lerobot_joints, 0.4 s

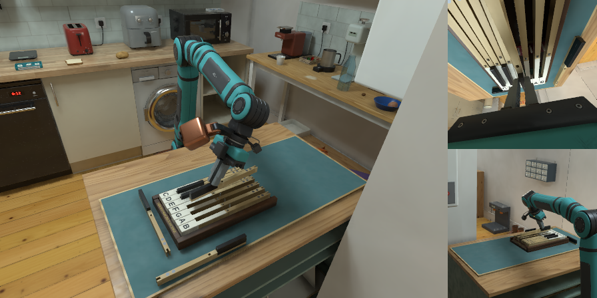R joints -2 8 89 -31 77 83, 768 -85 1004, 13 -49 -86, 97 25 1, 10. Camera 1342 -302 1520, -77 33 -55, 36 93 4
{"j1.pos": -2.1, "j2.pos": 7.7, "j3.pos": 89.4, "j4.pos": -30.7, "j5.pos": 77.0, "j6.pos": 83.1, "grip.pos": 9}

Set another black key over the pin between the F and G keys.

{"j1.pos": -1.5, "j2.pos": 9.1, "j3.pos": 88.9, "j4.pos": -31.2, "j5.pos": 78.2, "j6.pos": 86.4, "grip.pos": 0}
